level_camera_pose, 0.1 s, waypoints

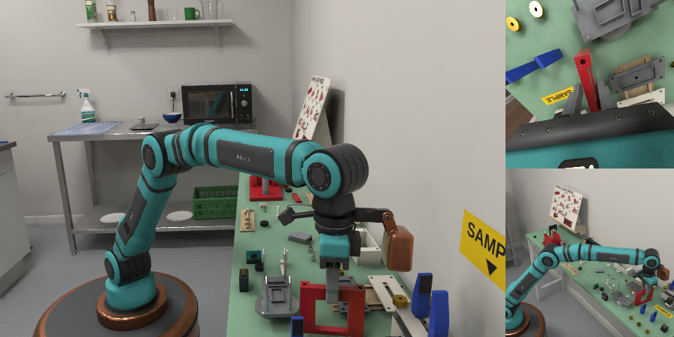R 131 402 624, 0 100 0, 16 0 99, 28. Camera 490, -1 26 96, 100 3 0
R533601406500600500516500599028

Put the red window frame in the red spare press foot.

R533601406500600500515500599028
